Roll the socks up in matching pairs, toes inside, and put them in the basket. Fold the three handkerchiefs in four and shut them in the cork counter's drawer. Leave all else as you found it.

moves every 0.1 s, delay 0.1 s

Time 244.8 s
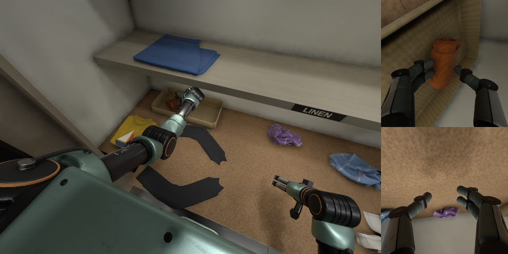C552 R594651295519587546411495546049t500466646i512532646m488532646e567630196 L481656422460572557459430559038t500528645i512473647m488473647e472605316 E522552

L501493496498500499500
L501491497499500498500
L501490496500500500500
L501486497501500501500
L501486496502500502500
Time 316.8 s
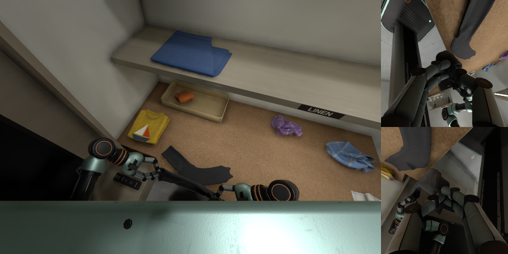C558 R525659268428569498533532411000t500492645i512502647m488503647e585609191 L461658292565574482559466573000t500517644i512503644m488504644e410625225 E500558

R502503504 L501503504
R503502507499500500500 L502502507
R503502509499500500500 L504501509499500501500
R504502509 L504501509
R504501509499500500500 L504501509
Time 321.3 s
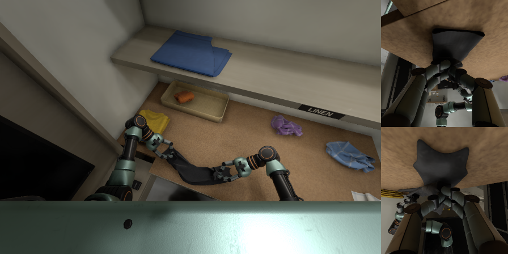C558 R535682296422559481531511406000t500492645i512502647m488503647e581628230 L471681321557573463562491578000t500517644i512503644m488504644e438629263 E500558

R501503502 L501503502
hold
hold
hold
hold
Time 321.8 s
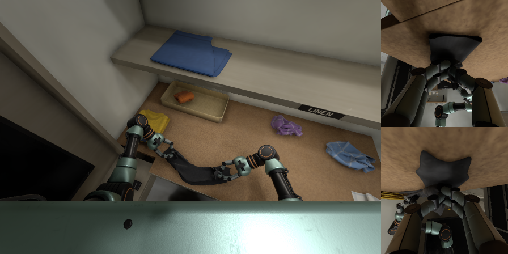C558 R536682297422559481531510406000t500492645i512502647m488503647e580628231 L472682322557573462562492578000t500517644i512503644m488504644e438628265 E500558

hold
hold
R499499499
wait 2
R500499499500500501500t500520488i500485491m500484490 L499499501t500483493i500510494m500510494
R501499499t500504495i500501497m500500496 L499499502t500493497i500494499m500494499
R502499500t500488500i500517500m500516499 L499499503t500505501i500478502m500482501
R503500500t500482501i500519500m500519500 L499500503t500509502m500476502
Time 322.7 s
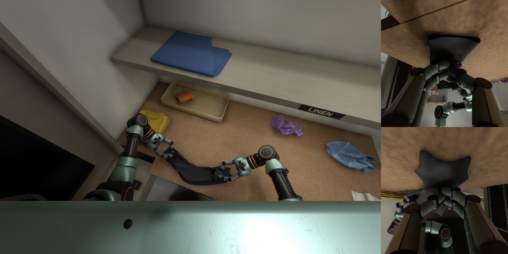C558 R536682297421558481531511406000t500491643i512506645m488506645e581628231 L472682323557573462562492578001t500515643i512496644m488497644e438628266 E500558

R503500499t500481502i500521501m500521501 L499499503t500512503i500477502m500475502
Rt500490501i500511501m500511501 L499499503t500506501i500488501m500486501
R502499499t500497500m500504500 L498499503
R502499499t500501500 L498499502i500499500
R502499499 L498499501
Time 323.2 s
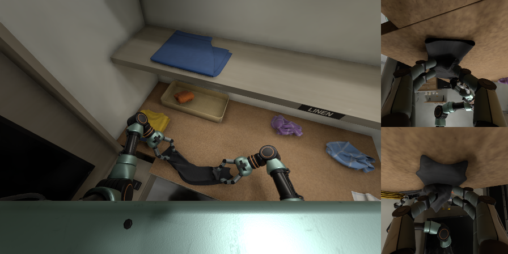C558 R537682297421558481531511406033t500474645i512524647m488524646e582628231 L471682324557573462562492578032t500525645i512476646m488476646e438627268 E500558

R502499499 L498499501
R503499499 L497499501
R503499499 L497499501
R502499499 L497500501499500500500
R502499499 L498499502
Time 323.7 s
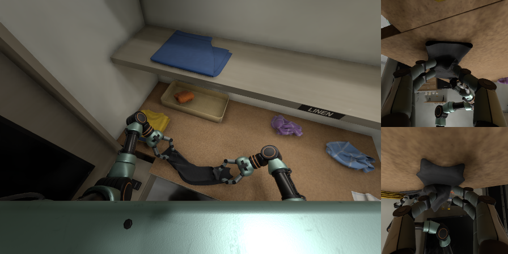C558 R539682297421558481531511406032t500475645i512524647m488524646e583627231 L470682325557573462562492578032t500525645i512476646m488476646e437627269 E500558

R504499499 L497498502
R506498499 L496497502
R507498498 L495497502
R507497498 L495496503
R507497498 L495496503
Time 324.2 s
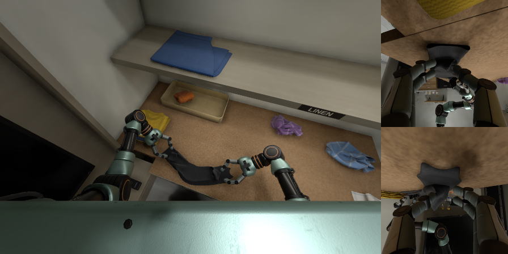C558 R541682296421558481531511406032t500475645i512524647m488524646e585627231 L468681327557573462562493578032t500525645i512476646m488476646e436626270 E500558

R508497499 L495497502
R508498499 L495497502
R507498499 L495496503
R507497498 L495495503
R507497498 L495496503
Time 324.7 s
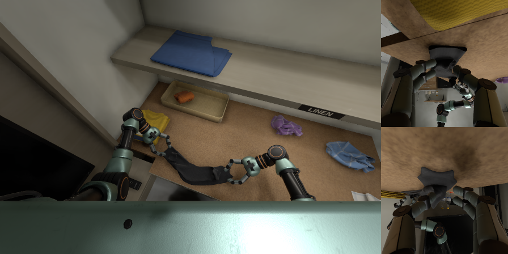C558 R545681296421558481531511406032t500475645i512524647m488524646e589625231 L466680329557573462562493578032t500525645i512476646m488476646e434625272 E500558

R507495499501500499500 L495495502502500500500
R507492499503500499500 L496493500503500499500
R506490498503500499500 L497491499504500498500
R505490497503500499500 L497491499505500498500
R505490497503500499500 L497491500505500498500
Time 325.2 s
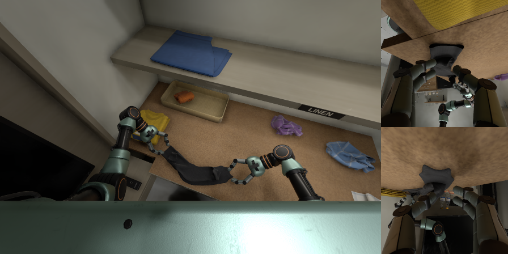C558 R549678296422560482531513406032t500475645i512524647m488524646e594623229 L464676330558573465562488578032t500525645i512476646m488476646e432626271 E500558

R506489498504500499500 L497491500504500498500
R506489498504500499500 L497491500504500498500
R506490498503500499500 L497491500504500498500
R504492498502500499500 L497493499504500499500
L498496499
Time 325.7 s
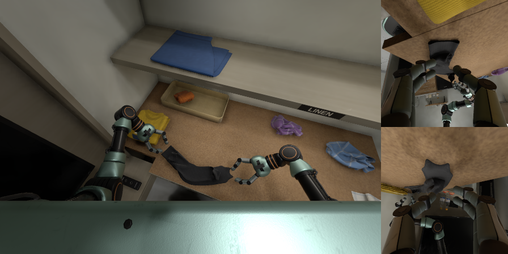C558 R552673295423563486532518407032t500475645i512524647m488524646e601618226 L462672331561574471561480577032t500525645i512476646m488476646e429627268 E500558

hold
hold
R500499500501500500500 L500500499501501499500
R501498500505498500500 L502499497505504498500
R502497500508496499500 L504498495510509496500
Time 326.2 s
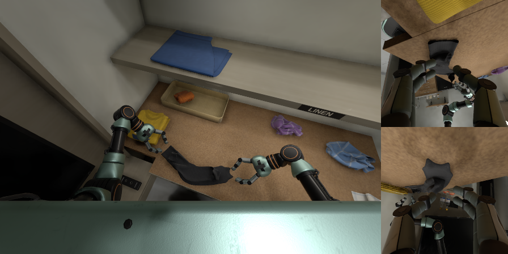C558 R553672295423563487532519407032t500475645i512524647m488524646e602617225 L462672330561574472562478575032t500525645i512476646m488476646e429627267 E500558

R502496501510495499500 L506497494513511495500
R502496501510494499500 L506496494514512495500
R503496501510494499500 L505497494514512495500
R503496501510494499500 L505497494514512495500
R502496501511494499500 L505498494514512495500
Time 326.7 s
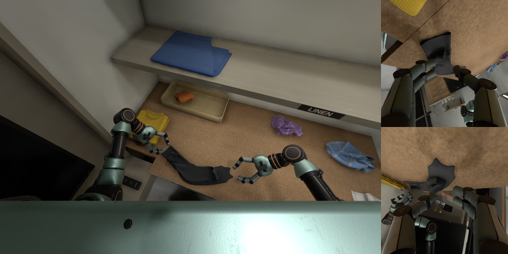C558 R554671296426566491541534416032t500475645i512524647m488524646e605615224 L465671328562575477572457554032t500525645i512476646m488476646e430628263 E500558

R502496502511495499500 L506497494514511495500
R502496501510495499500 L506497494513511495500
R502496501510494499500 L505497494513512495500
R503497501510494499500 L505497494514512495500
R503497502510494499500 L505498494514512495500
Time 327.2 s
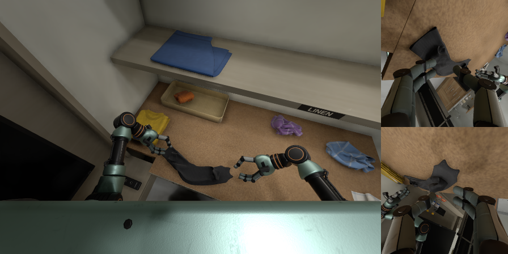C558 R555669298428569496550548428032t500475645i512524647m488524646e608612223 L468670326564575482576440525032t500525645i512476646m488476646e431630257 E500558

R502496501510494499500 L505498494514512495500
R502496501510495499500 L505497494514512495500
R502496501510495499500 L505497494513511495500
R502496501510494499500 L506498494512510495500
R503496502511492498500 L508499494508507497500
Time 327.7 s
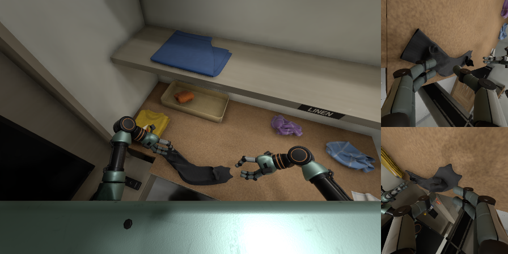C558 R557668299429571501558559443032t500475645i512524647m488524646e612608222 L471669323567573487572431493032t500525645i512476646m488476646e431631252 E500558

R503497502511489498500 L510500493
R503498502511488497500 L512501492500501500500
R503498502511488497500 L512501492500501500500
R503497502512488497500 L511502492
R503497503512488497500 L511501492
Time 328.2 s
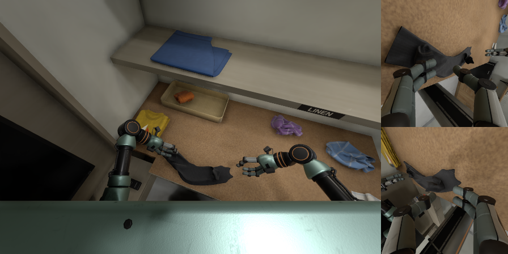C558 R559667300432574502570565472032t500475645i512524647m488524646e614607223 L478669319568572487571431486032t500525645i512476646m488476646e437632248 E500558

R503497502511488497500 L511501492500501500500
R503497502511488497500 L512501492
R503497502511488497500 L512502493
R503497502512488497500 L512501492
R503497502512488497500 L511501492500501500500
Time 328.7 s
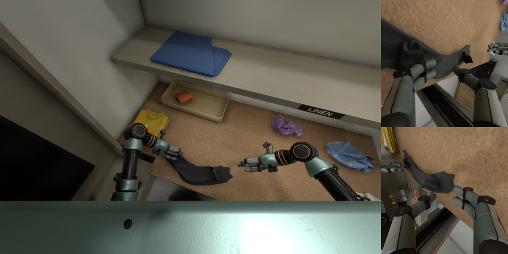C558 R561666302436577503577564499032t500475645i512524647m488524646e615606224 L484670316568572486571431486032t500525645i512476646m488476646e443632245 E500558

R503498502511488497500 L511501492
R503497502511488497500 L511502492
R503497502511488497500 L510502493
R503498502511488497500 L507503495
R503498502510487497500 L502505498
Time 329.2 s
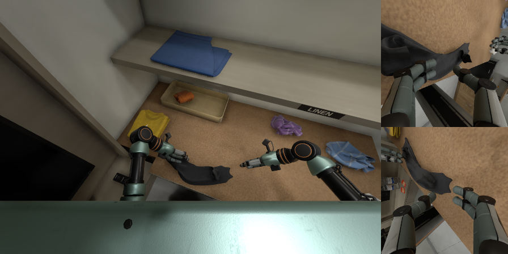C558 R563665304439579505577557528032t500475645i512524647m488524646e617604225 L489671313568572485571431485032t500525645i512476646m488476646e450631242 E500558

R503498502509486497500 L499507499
R503498502509486497500 L498507499
R502498502509487497500 L499506499
R503497501509487497500 L499506499
R503497501509487497500 L499507499
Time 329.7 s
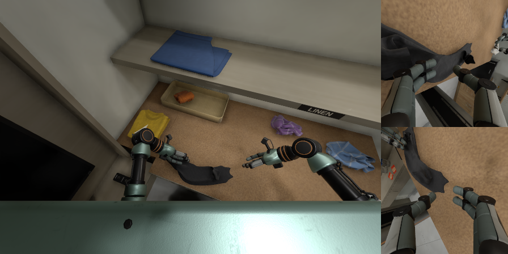C558 R565665305443582504568545558032t500475645i512524647m488524646e617604227 L490676312568572485571431485032t500525645i512476646m488476646e450631241 E500558

R503498502509487497500 L499507499
R503498502509486497500 L499507499
R503498502509487497500 L499506500
R503498502509487496500 L499506499
R503498501509487496500 L499506499
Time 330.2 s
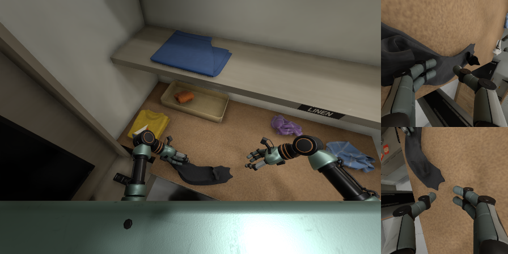C558 R568664307447585504553530579032t500475645i512524647m488524646e618604228 L490679312568572485571431485032t500525645i512476646m488476646e450631242 E500558

R503498501507488497500 L497504501
R503499500505489497500 L494501504
R503499501504490497500 L493499505
R503499501504491497500 L493499505
R503499500505491497500 L494500504
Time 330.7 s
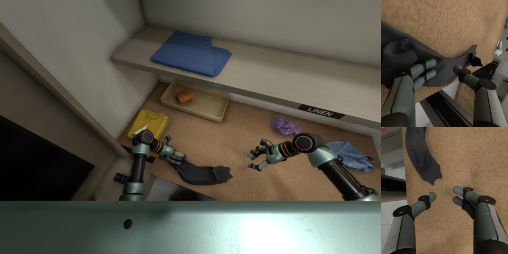C558 R569664307450587502539520590032t500475645i512524647m488524646e617604229 L488681314568572485571431485032t500525645i512476646m488476646e448632243 E500558

R503499500505491497500 L493500504
R503499500504491497500 L493499504
R503498500504491497500 L494499505
R503498501505491497500 L494499505
R503499501505490497500 L493500505
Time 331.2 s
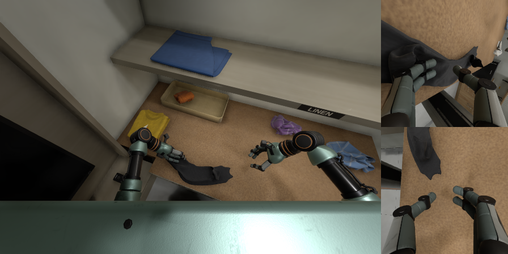C558 R572664308455589501524511596032t500475645i512524647m488524646e617605230 L485681317568572485571431485032t500525645i512476646m488476646e445632246 E500558

R503499500504490497500 L493500504
R503499500504491497500 L494499504
R503499500505491497500 L494499505
R503499500504491497500 L493500505
R502499499503492497500 L493500504
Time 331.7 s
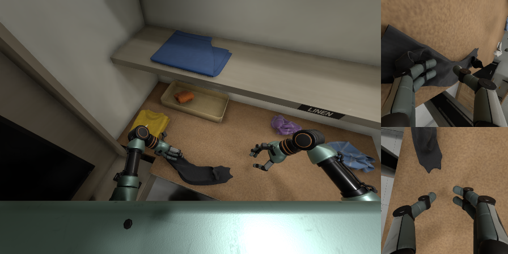C558 R574664309460591501506501600032t500475645i512524647m488524646e617605231 L481681320568572485571431485032t500525645i512476646m488476646e441632250 E500558

R502499500502495497500 L494499504
R502498500502496497500 L494499505
R502498499502496498500 L494499504
R501499499 L495499502
hold
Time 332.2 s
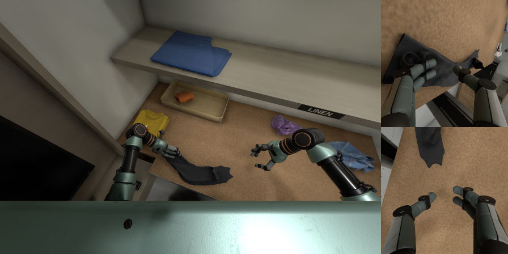C558 R575664309463593501498498600032t500475645i512524647m488524646e617605231 L479681322568572485571431485032t500525645i512476646m488476646e439631252 E500558

hold
hold
R500499499501498499500 L497500501
R501499499501497498500 L495500503
R502499499501496497500 L493499505
R502498500502496497500 L493499505
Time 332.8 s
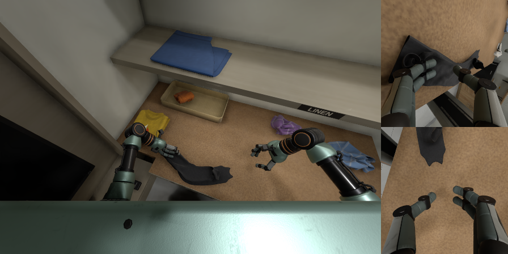C558 R576664309465594501495497600032t500475645i512524647m488524646e616606231 L477681324568572485571431485032t500525645i512476646m488476646e437631253 E500558

R502498500502496497500 L493499505
R502499499502496497500 L494499504
R502499499502496498500 L494499504
R502499499501496498500 L494499504
R502499499501496498500 L494499505
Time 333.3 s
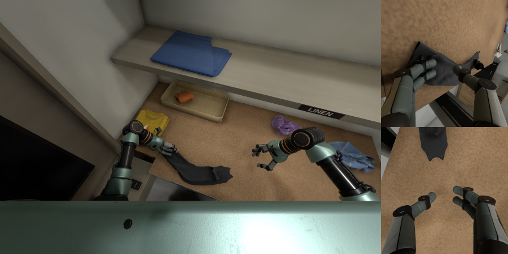C558 R577664309469595501488494599032t500475645i512524647m488524646e616606231 L475681326568572485571431485032t500525645i512476646m488476646e435631256 E500558

R502499499502496497500 L493500505
R502499499502496497500 L493500505
R502499499502496497500 L493499504
R502499500501496498500 L494499504
R502499499501496498500 L493498503
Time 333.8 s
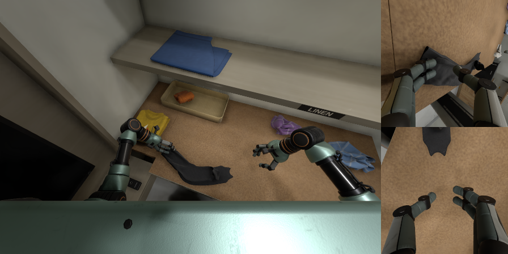C558 R579664309473596502480493598032t500475645i512524647m488524646e616606231 L471681329568572485571431485032t500525645i512476646m488476646e433630258 E500558

R503499499502496497500 L492495500501499502500
R503500498502496496500 L490491495501497504500
R503500497501496496500 L490489492501495505500
R503500497501496496500 L490489492500495506500
R502499497501496496500 L490489493500495506500
